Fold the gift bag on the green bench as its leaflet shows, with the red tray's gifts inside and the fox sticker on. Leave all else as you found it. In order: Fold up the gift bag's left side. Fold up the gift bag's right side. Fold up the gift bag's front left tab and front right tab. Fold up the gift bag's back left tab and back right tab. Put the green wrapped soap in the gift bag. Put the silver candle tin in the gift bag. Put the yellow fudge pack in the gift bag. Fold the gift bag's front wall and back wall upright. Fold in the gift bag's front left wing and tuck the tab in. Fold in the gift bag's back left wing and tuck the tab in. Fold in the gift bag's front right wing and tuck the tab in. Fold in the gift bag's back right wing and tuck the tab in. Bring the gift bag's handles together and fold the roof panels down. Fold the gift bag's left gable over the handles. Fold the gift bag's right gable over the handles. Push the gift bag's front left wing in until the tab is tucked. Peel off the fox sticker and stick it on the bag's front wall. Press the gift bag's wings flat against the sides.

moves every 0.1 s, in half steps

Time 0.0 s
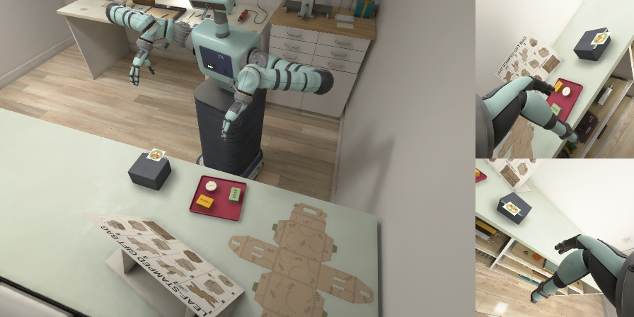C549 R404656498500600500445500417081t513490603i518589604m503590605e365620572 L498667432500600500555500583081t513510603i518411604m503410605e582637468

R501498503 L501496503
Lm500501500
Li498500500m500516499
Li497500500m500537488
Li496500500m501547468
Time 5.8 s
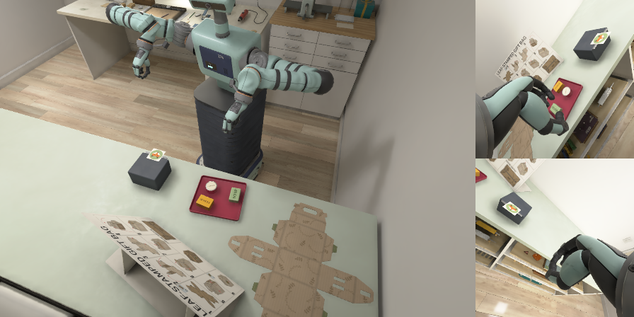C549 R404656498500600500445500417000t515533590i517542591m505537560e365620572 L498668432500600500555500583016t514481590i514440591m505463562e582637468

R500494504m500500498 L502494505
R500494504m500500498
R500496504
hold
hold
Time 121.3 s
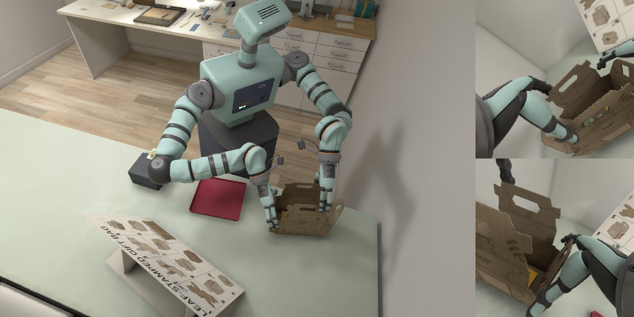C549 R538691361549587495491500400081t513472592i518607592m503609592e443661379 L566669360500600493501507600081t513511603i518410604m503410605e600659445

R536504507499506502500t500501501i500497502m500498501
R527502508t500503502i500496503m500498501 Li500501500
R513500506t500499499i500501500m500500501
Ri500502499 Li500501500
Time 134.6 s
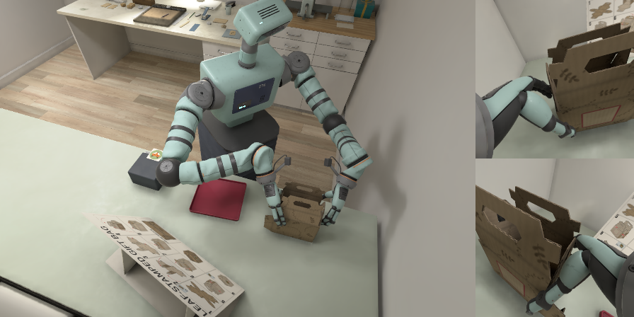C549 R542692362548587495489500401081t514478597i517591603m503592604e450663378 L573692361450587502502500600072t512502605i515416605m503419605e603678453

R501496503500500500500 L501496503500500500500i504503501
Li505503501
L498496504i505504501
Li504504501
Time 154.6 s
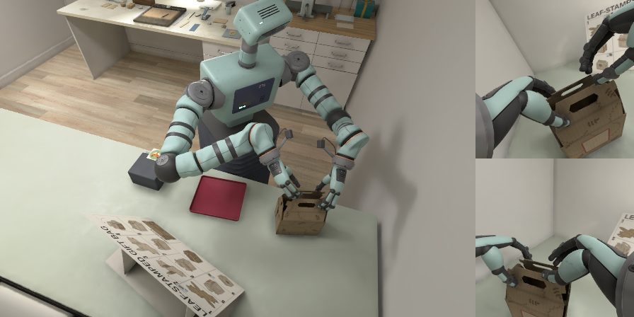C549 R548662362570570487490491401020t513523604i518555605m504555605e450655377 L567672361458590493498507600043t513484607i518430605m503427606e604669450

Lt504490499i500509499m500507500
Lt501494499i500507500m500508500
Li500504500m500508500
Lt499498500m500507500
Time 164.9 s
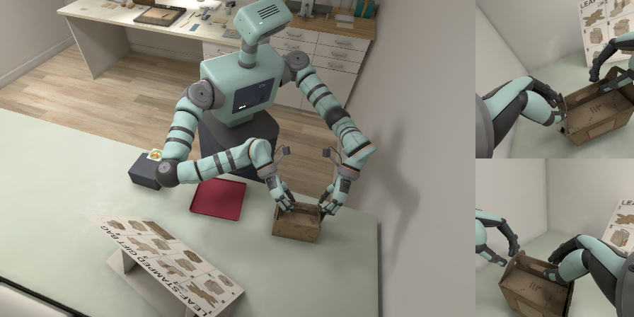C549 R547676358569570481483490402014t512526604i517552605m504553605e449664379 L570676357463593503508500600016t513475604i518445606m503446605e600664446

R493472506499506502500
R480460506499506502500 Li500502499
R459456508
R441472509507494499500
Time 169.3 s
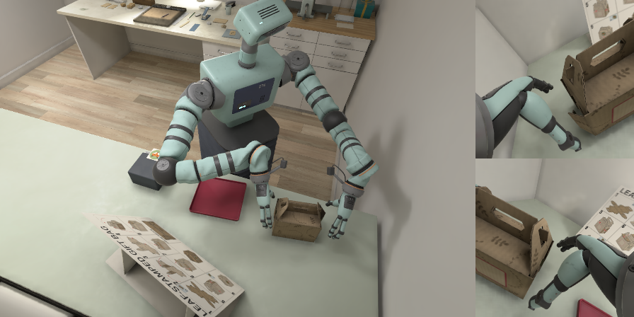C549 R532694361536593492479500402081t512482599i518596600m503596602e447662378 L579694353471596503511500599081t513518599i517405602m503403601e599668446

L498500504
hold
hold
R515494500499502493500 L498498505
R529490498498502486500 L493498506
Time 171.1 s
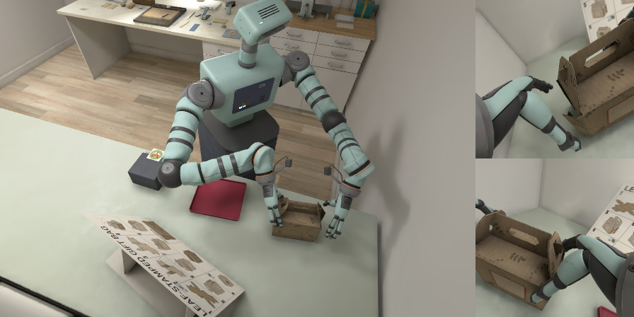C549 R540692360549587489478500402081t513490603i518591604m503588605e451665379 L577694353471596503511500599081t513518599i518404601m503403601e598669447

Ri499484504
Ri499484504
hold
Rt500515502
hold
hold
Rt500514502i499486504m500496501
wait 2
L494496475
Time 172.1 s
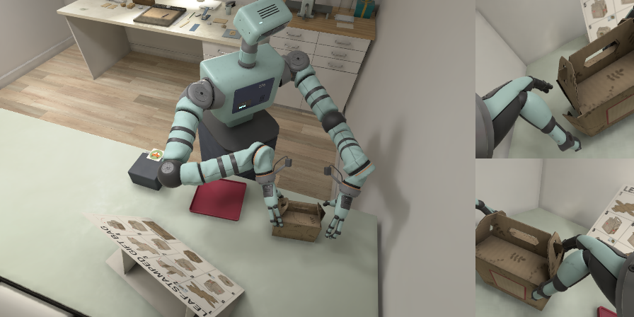C549 R540691360549586489478500402081t513492603i519591604m503588605e451665379 L577694354471596503511500599081t513518599i518404601m503403601e598669447

R501500503 L488496453
L484498462498500499500
L483498484
L486496496i500498499
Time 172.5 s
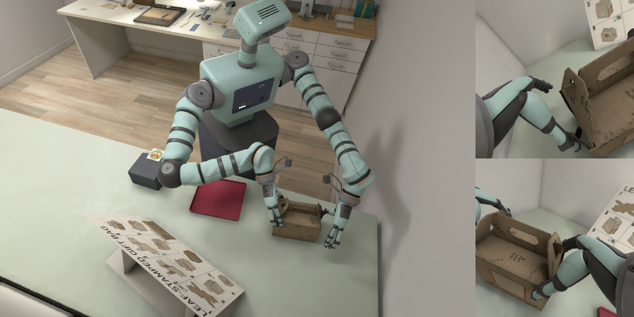C549 R540691360549586489478500402081t514492603i519591604m503588605e451665379 L574695346471596503512500599081t512518599i518404601m503403601e589660440

Rt498513502i498485504m501496500 L486496498t501499501
L480496500i500499499
L479496504i500500499
L485496504t504498501i500500499
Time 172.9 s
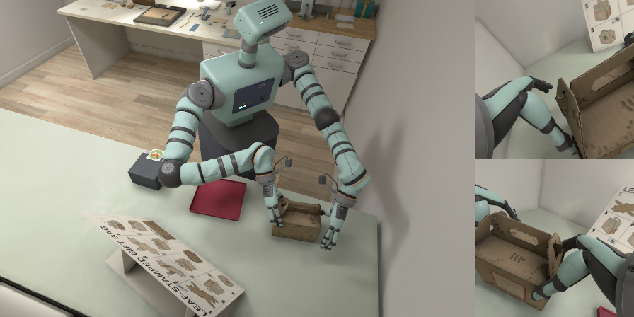C549 R540691359549586488478499403081t512491603i519591604m504587605e451665379 L571694345471596503512501599081t508519598i517405601m503403601e587660440

Lt507498502i500497498
Lt509497502
L496498505t510497502
Lt511497502
Lt512497502
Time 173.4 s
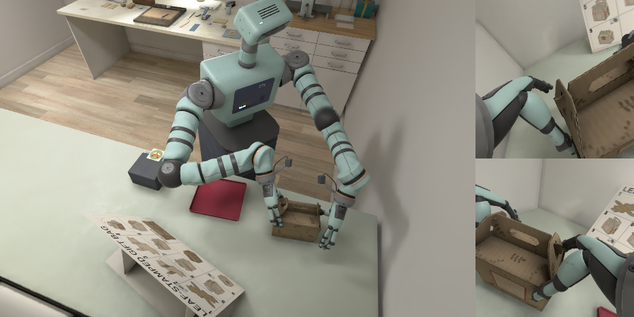C549 R540691359549586488478499403081t512491603i518591604m504587605e451665379 L570694345471596503513500599081t508519599i517405602m503403601e587660440

Lt513497502
Lt514496502
L492498503t514496502
Rt502513502 Lt515495502
hold
Lt516495502
Lt517495502
Rt502509502i499489504m500497501 L495496502t511494503i500506503m500503502
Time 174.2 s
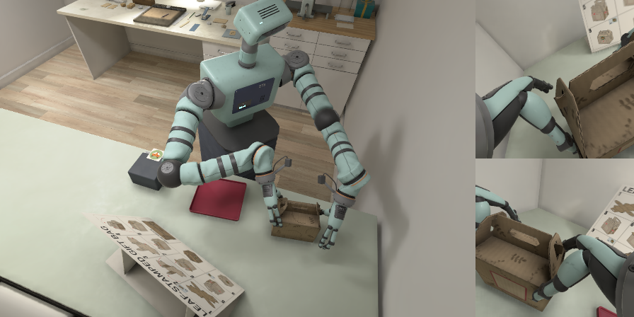C549 R540691359549586488478500403081t511491603i518591604m504587605e450665379 L570694345472596503513500599081t509519599i517405602m503403601e587660440

Rt501503501i500496501m500499500 L502496501t505490505i500514504m500509504
Rt500499500i500501500m500501500 L512494503t504487505i500516503m500513503
Ri500502499m500501500 L523492512t503487505i500512501m500513502
Rt500499500i500503499m500502500 L533488524t501489503i501507499m500511501
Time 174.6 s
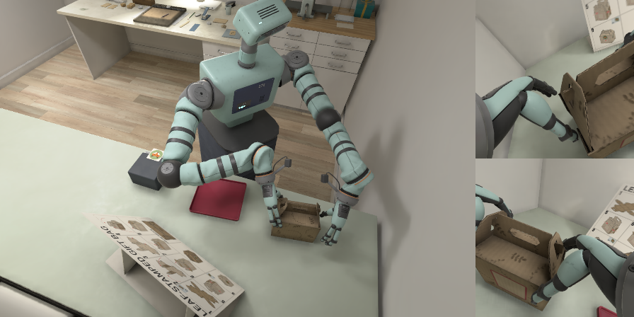C549 R540692360549586489478500402081t511488603i518592603m503589605e451665379 L574693346471596503512501599074t513507604i517423606m503417605e589660440

R503498503t500499500i500503499m500502500 L538474537t500495501i501508499m500512500
Rt500496499i500505497m500505498 L539460550t500496500i500510500m500512500
Rt499491495i500511492m500508496 L531448564t500495500i500512500m500512500
R498496504t500491494i500511491 L517440574504500502500t500490500i500512500m500512500
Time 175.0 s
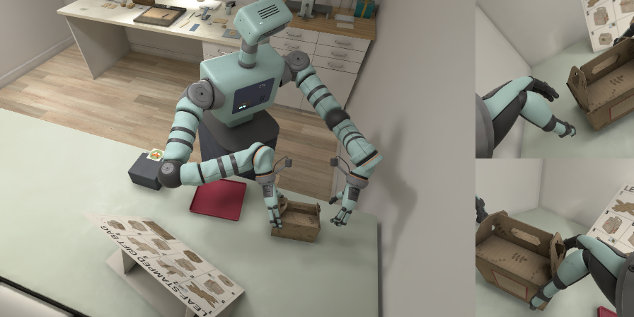C549 R540692360549587489478500402081t511481600i518599599m503595602e451665379 L581684357471596502511501599054t513500605i518435606m503431605e601667448

R484488506t501494495i501511490 L487440582513496501500t500489500i500510500m500512500
R468476508t502499499i500500498 L457444586524492500500t500490500i500506500m500510500
R463452505502496501500t503502501i500494503 L441448583535488500500t500490500i500503500m500505500e522456501
R465426500503492503500t502503502i500492506 L434454580539488500500t500489500m500503500
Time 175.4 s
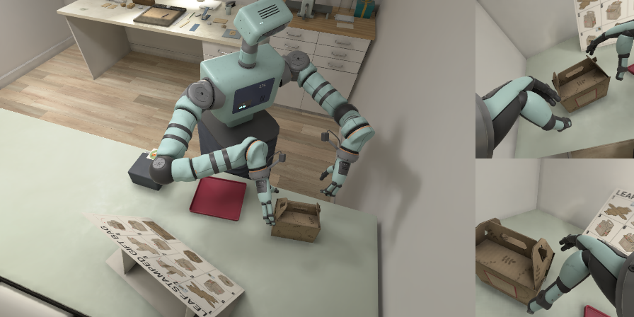C549 R533684360549587491480501402081t513479598i518601596m503598601e445661379 L572673376471594518503482598033t513487605i518443606m503442605e610664452

R470400493505488504500 L430460578539490500500t500489500i500501500
R475390491506486505500t499502501 L432468573538492499500t500496499i500504499m500503499
R486428496i500498501 L459480547524496500500t500498500i500501500m500501500
R496474500 Lt500497500i500501500
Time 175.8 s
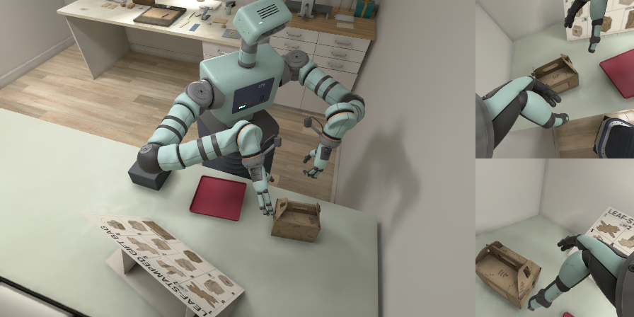C549 R529667359547588497487503401081t513482599i518597599m503598601e440648379 L560668389470589536498462593024t513481605i518445605m503444605e611652451

R502494501 Lt501490498i500504499m500502499
Lt500498500i500499500m501500500
Lm500499500
hold
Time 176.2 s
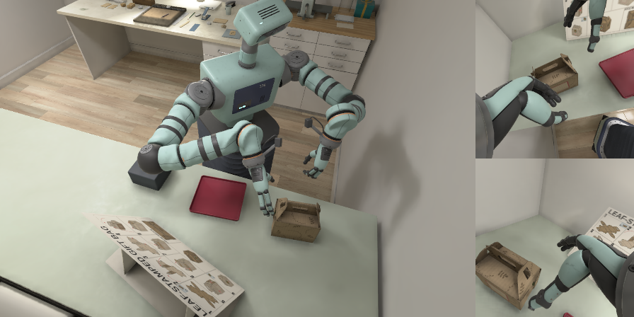C549 R529667358547588497487503401081t512482599i518597599m503598601e440647379 L561668388470588536499462592020t513477604i518444605m504444605e611652451

L498494505
hold
hold
hold
B497498499
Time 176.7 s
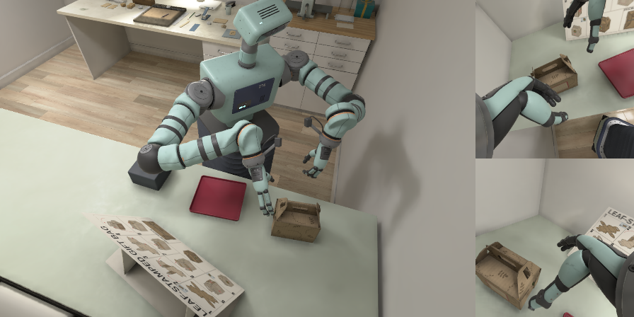C549 R529667359547588497487503401081t512482599i518597599m503598601e440647379 L560668389470588536499462592022t513478605i518444605m503443605e611651451

B488491496
B476483491
B465476487
B458471485
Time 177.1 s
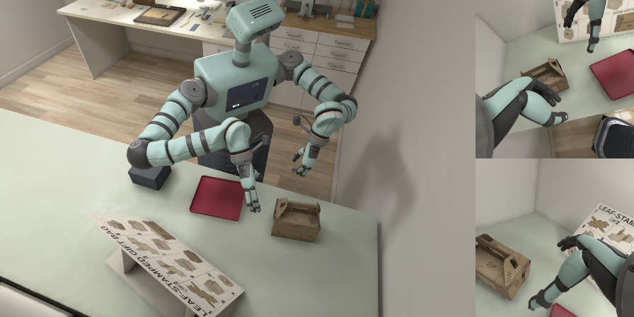C549 R516667363546589496484503401081t512482599i518597599m503598601e425647386 L548668392470588537501461592022t513478605i518444605m503443605e599651453

B456469484
B458470484
B465475487
B475482491
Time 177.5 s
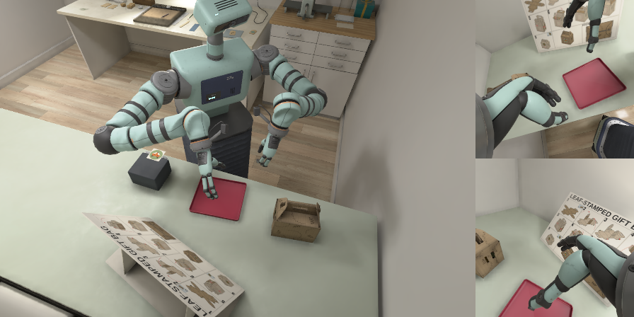C549 R487666372547588493480503402081t512482599i518597599m503598601e401647399 L520667400473588538505462592022t513478605i518444605m503443605e577652458

B487491495
hold
hold
hold
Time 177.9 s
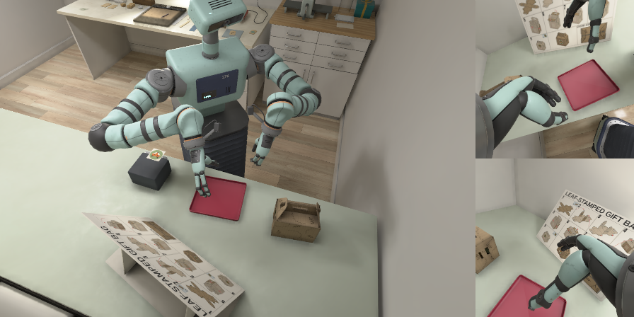C549 R484667373546588493479503402081t512482599i518597599m503598601e397648401 L518668401473588539506461592022t513478605i518444605m503443605e573652459

hold
hold
hold
hold
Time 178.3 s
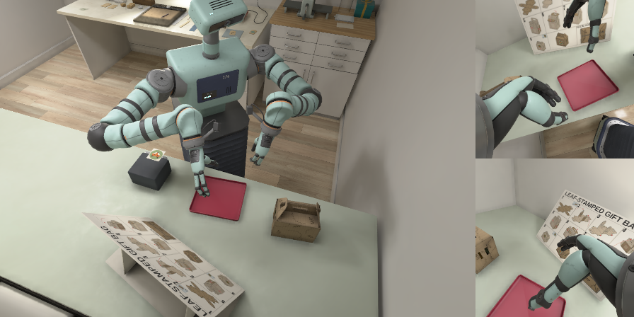C549 R483667374547588493479503402081t512482599i518597599m503598601e396647401 L517667401473588539506462592022t513478605i518444605m503443605e573651459

hold
L468524532517484510500
L428548562534466517500
L410552565541460521500
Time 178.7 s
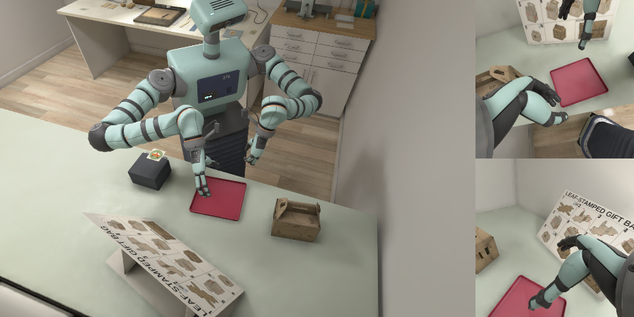C549 R484667373546588493479504402081t512482599i518597599m503598601e396647401 L509673408462581545498450587022t513478605i518444605m503443605e573653459

L401552554545460522500e474536490
L397552544547462523500
L394550536546462525500
L391548532544462524500
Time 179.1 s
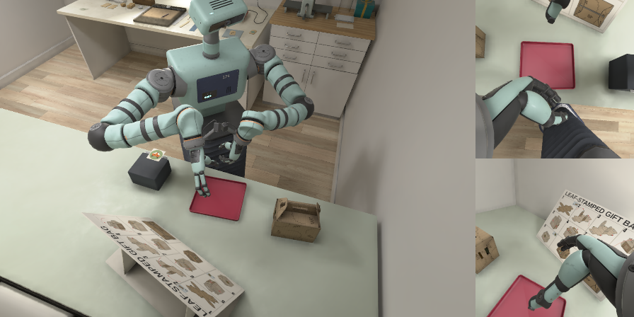C549 R483667374546588493479503402081t512482599i518597599m503598601e396647401 L485684418435554554486422561022t513478605i518444605m503443605e566661456

L389544532544464524500e444560493
L387542533546464525500e440568497
L386540534546464525500e439568504
L386538539546466525500e441562509
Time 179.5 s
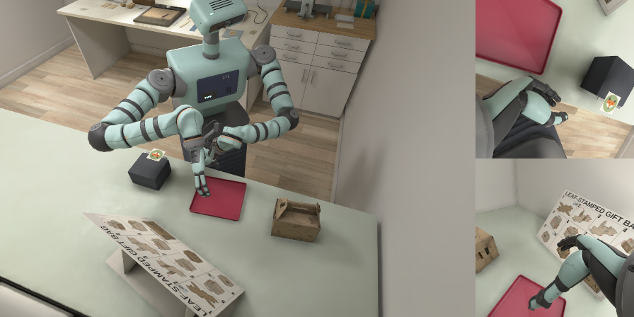C549 R483667374546588493479503402081t512482599i518597599m503598601e396647401 L459693424414522546490404527022t513478605i518444605m503443605e553675456

L390534541544468524500e446546509
L404524529532476517500
L423512516517486510500
L456504506
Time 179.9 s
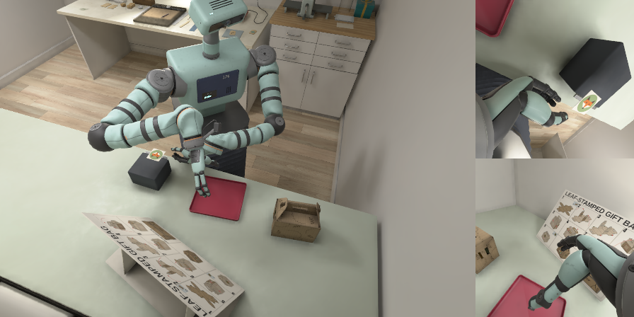C549 R483667374546588493479503402081t512482599i518597599m503598601e396647401 L437698430406501533500400501022t513478605i518444605m503443605e540682457

L486498502
L501498503500498500500
hold
L501496503
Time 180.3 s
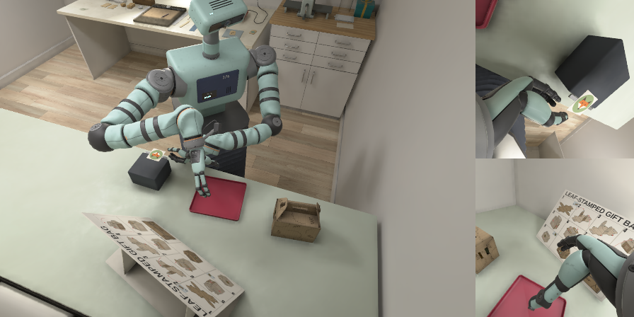C549 R483667374546588493479503402081t512482599i518597599m503598601e396647401 L436699430405500532500400500022t513478605i518444605m503443605e539682457

L497496503
L482496501e484488491
L467494501500502500500e474474484
L466494498e472474485
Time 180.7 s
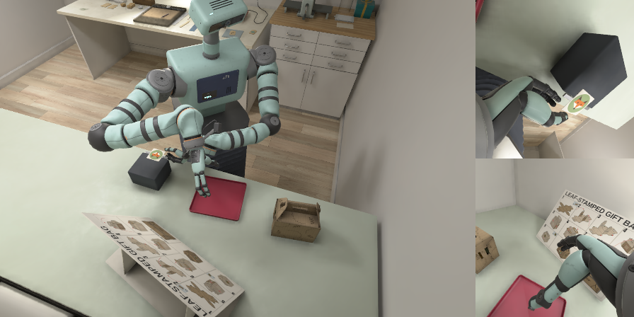C549 R483667374546588493479503402081t512482599i518597599m503598601e396647401 L432698429406500533500400500022t513478605i518444605m503443605e536679455

L475494498e475482491
L487496501e486492496
hold
hold
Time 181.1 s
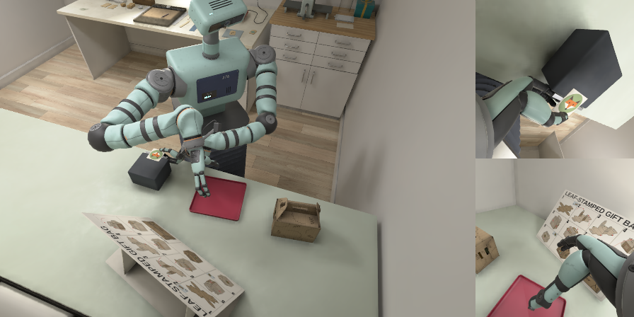C549 R483667374546588493479503402081t512482599i518597599m503598601e396647401 L428698429406500533500400500022t513478605i518444605m503443605e533677453

hold
hold
hold
hold
L502498501
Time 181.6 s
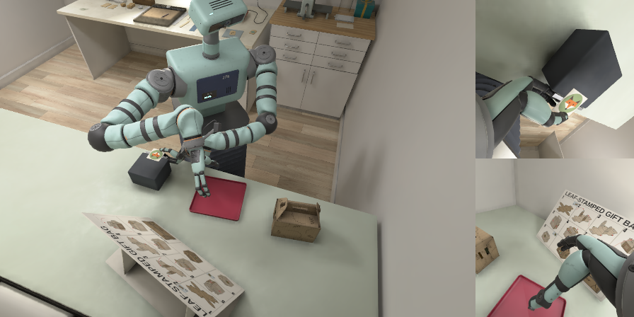C549 R483667374546588493479503402081t512482599i518597599m503598601e396647401 L428698429406500533500400500022t513478605i518444605m503443605e533677454

hold
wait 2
Lt500495500i500505500m500505500
hold
Lt500495500i500505500
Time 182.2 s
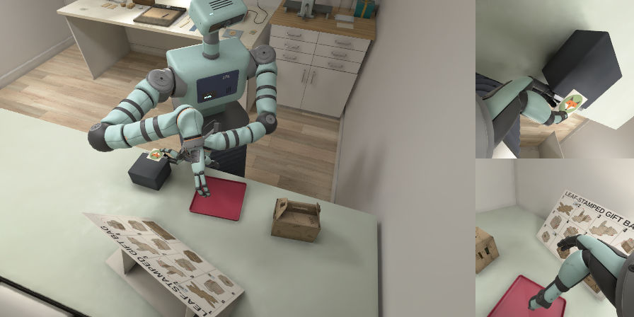C549 R483667374546588493479503402081t512482599i518597599m503598601e396647401 L428698428406500533500400500016t513475605i518447605m503446605e533677454

Lt500495500i500505500m500505500
Lt500495500i500505500m500505500
Lt500495500i500505500m500505500
Lt500495500i500506500m500505500
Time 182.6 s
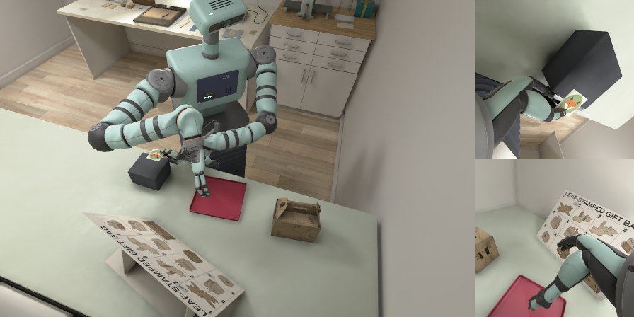C549 R483667374546588493479503402081t512482599i518597599m503598601e396647401 L428698428406500533500400500005t513469605i518453606m503452605e533677454

Lt500495500i500506500m500505500
Lt500495500m500505500
Lt500496498i500503498m500501499
Lt500492497i499506498m500501499
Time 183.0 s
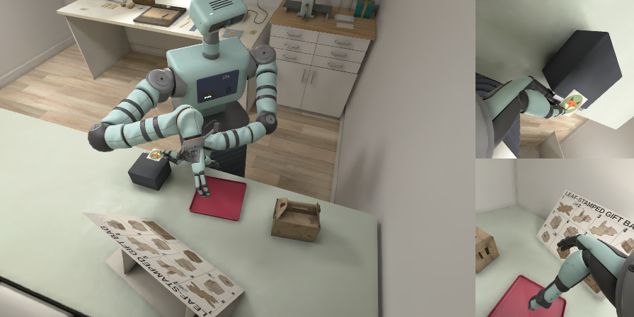C549 R483667374546588493479503402081t512482599i518597599m503598601e396647401 L428698428406500533500400500000t513466605i518456606m503456606e533677454

Lt501489495i499507496m500501498
hold
L502494505i499508496m500504498
L505490509i499508497e508490497
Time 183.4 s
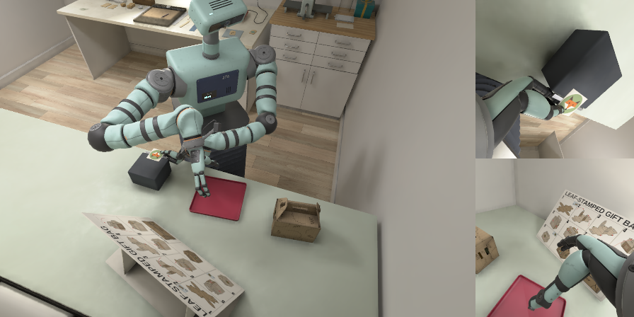C549 R483667374546588493479503402081t512482599i518597599m503598601e396647401 L428698429406500533500400500000t513464604i518456605m503455605e533677453

L507484514i499509497e514482493
L509482519e518482493
L509478528t499492497i499513495m501502499e520486496
L511474538e523488497
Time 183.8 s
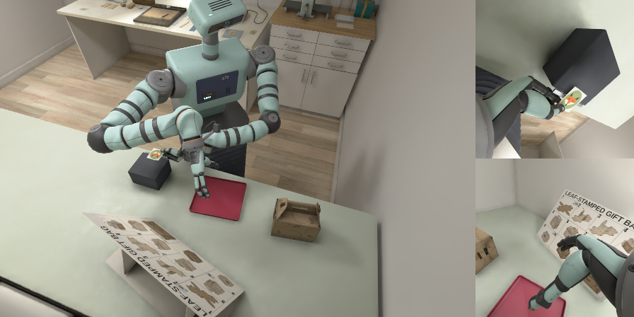C549 R483667373547588493479504402081t512482599i518597599m503598601e396647401 L429696430405500532500400500000t516463603i519451607m503457604e537673452

L515474544499500502500t497494498i498517494
L517476549i496517494m500500501
L514480543t497496499m500501500
Lt500495498i497512496
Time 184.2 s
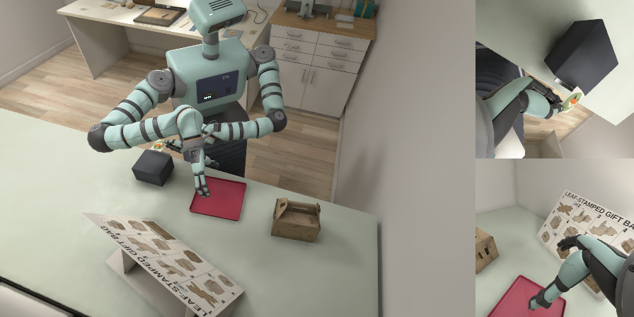C549 R483667374546588493479503402081t512482599i518597599m503598601e396647401 L432692439405500532500400500000t512461603i518456606m504457604e542671452

Li500506498m500501499
Lt502496499i500505499
L500498500t501496499
R514498502495500502500t500504502i500496503m500494503 L529496498498498499500t501495498
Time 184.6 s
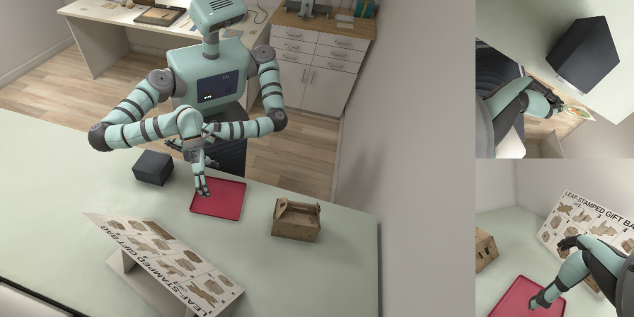C549 R483667373546588493479504402081t512482599i518597599m503598601e396648401 L432692439405500532500400500000t512461603i518455606m504457604e542672452

R541500505488498508500t500509504i500491505m500488504 L581494490493492497500e577470508
R560502507483496510500t500509505i500489506m500487504 L617492482491490496500e606464519
R567502508483494510500t500508504i500487504m500489502 L628492478491488496500t502493498i499506498e606478532
R564502509485494509500t500509502i500490502m500490501 L624496472490486493500t502492497e598488541
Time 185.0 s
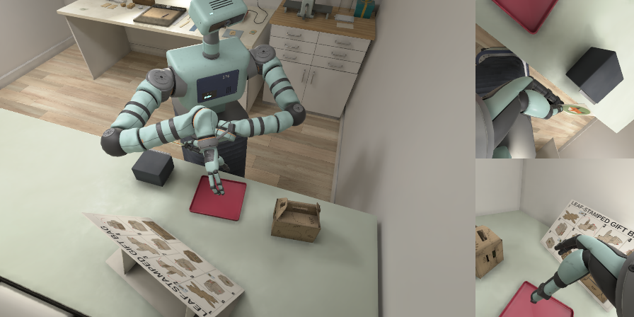C549 R494668374541590485482492402081t512490603i518586605m503585605e409649397 L454691435403504525497400506000t512461603i518456606m504457604e563666456

R559500511486494507500t500510501i500490500m500488500 L618498467490486493500e586488547
R556500512486494507500t500509500i500490499m500488500 L615500464490486493500t501493497i499507497e577490552
R558502513486494507500t500511500i500490500m500488500 L616500460490486493500
R560502512488492508500t500511500i500490500m500495500 L616502456487484494500
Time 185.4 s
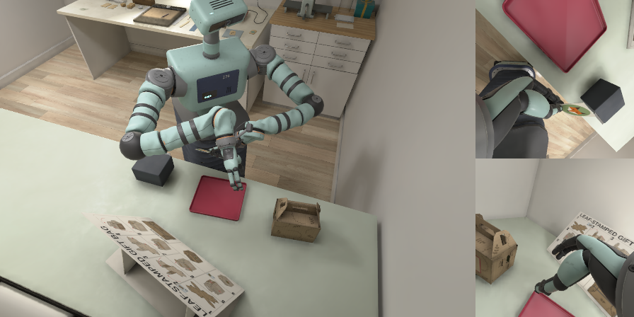C549 R508669375537590477487481403057t512502605i518573605m503571605e423651395 L480692426401511513491401513000t512460603i518455606m504457604e581663468

R561504510488490508500t500511500i500494500m500495500 L613504452487482494500
R561504510486490507500t500504500i500496500 L610506451487480494500
R558506508488490508500t500504500 L609508448488480492500
R558506508488488508500i500497500 L607510447488478492500e525510537
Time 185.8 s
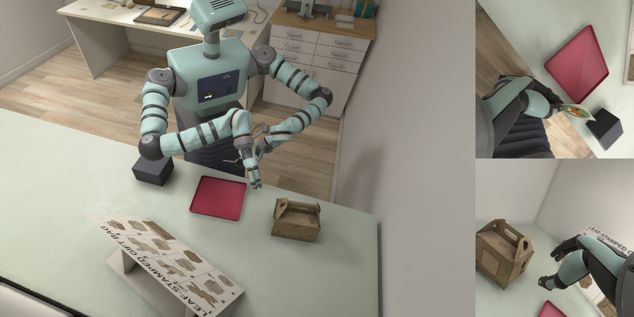C549 R521671376532590471496471404043t512511605i518566605m503566605e436652396 L506694413401516497484403521000t512460603i518455606m504457604e591662479

R557508506486488507500t501509499i500493499m500497499 L605512446487476494500e519518535
R556508503486488507500t500501500i500499500m500499500 L605516446487476494500e516514529
R556508501486486507500t500499500i500502500 L604516448488474492500e512512523
R555512499486484507500 L605518451486474492500e508512521
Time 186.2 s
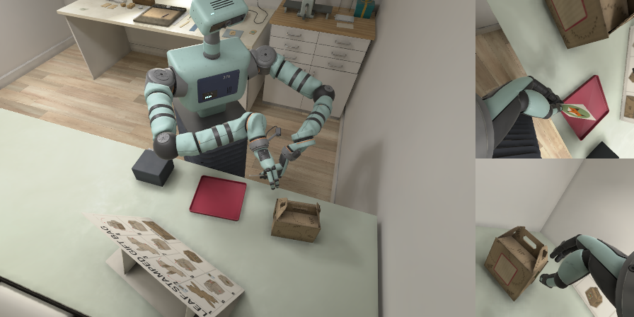C549 R535673377530589465508461408037t513515604i518563605m504565605e447653398 L530698400405519477475407526000t512460603i518455606m504457604e595665486

R554514496486484507500m500501500 L606520453486474492500
R552516491486484507500 L609522457488472492500
R550518487486482507500 L609524461488472492500
R548520482486482507500 L584520459490476493500
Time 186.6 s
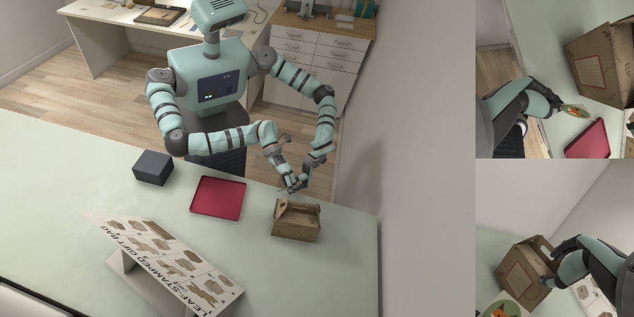C549 R547678374529587459522453415040t513513605i518565605m503566605e455653401 L556704390412521457465411529000t512460603i518455606m504457604e597667490

R545522478484482506500 L543510449493486497500
R531518481487486505500 L511502457496494498500
R510506491495492502500 L496498479
hold
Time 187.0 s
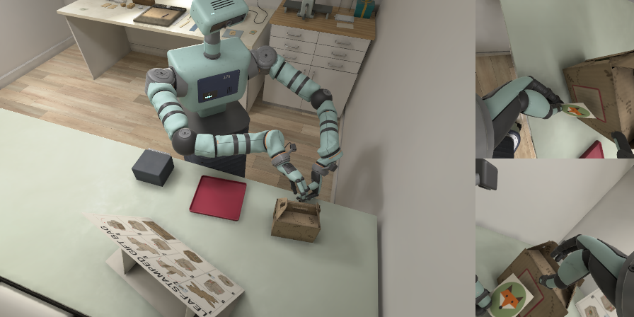C549 R555682370529584455532447422040t512513605i518565605m503566605e459653403 L562706381415521451462412529000t512460603i518455606m504457604e593669485

Lt500493497i499506498m500502499
hold
hold
R496498498 L496498500
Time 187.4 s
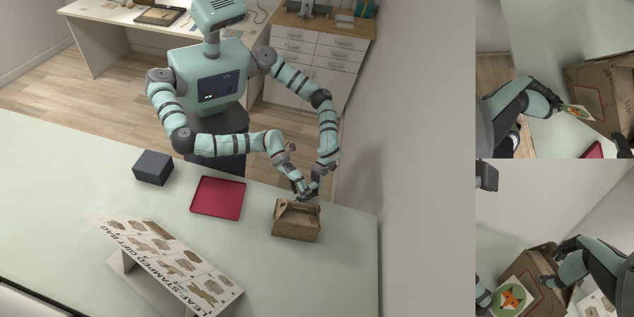C549 R555682371529584455532447422040t512513605i518565605m503566605e459653403 L562705382415521451461412529000t512460603i518455606m503457604e593669485

R493498497 L494498499
R492498499 L494496499
hold
hold
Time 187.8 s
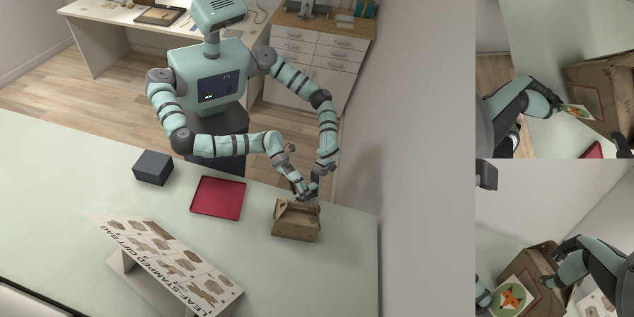C549 R554682370529584455532447422040t512513605i518565605m503566605e459653402 L561706381415521451461412529000t512460603i518455606m503457604e593669485

R496512498496500500500e505504502 L493498490504504506500
R496528494491502500500e506512505 L489498480505508513500
R496532494488502501500e508518506 L490498478504506511500
R496528498488500501500 L496500480
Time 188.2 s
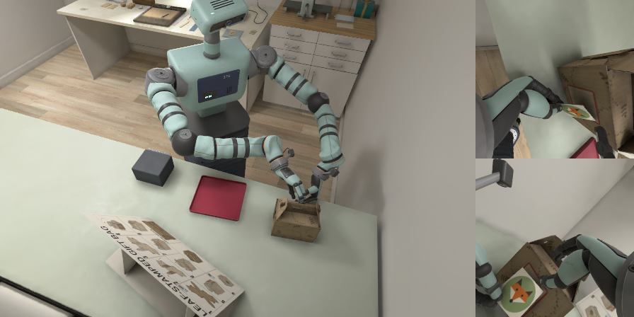C549 R554687368528582450532443425040t512513605i518565605m503566605e459655403 L560706378412517455469409528000t512460603i518455606m503457604e589670479

R497520501491500500500 L498500484
R497514501491500500500 L498498486
R497516501493500501500 L499498487
R498518499495500502500 L498500486
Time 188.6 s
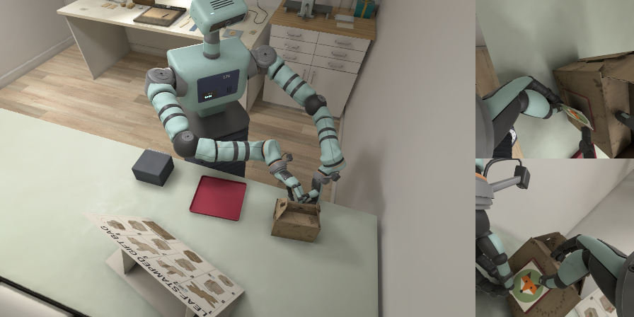C549 R554690369528578444532437429042t512513605i518565605m503569605e460658404 L560706374412517455469409528000t512460603i518455606m503457604e586670475

R499516497m500496501
R500514496502500501500m500494501 L500500496
R500512496m500493501
R500512496504500502500m500492501
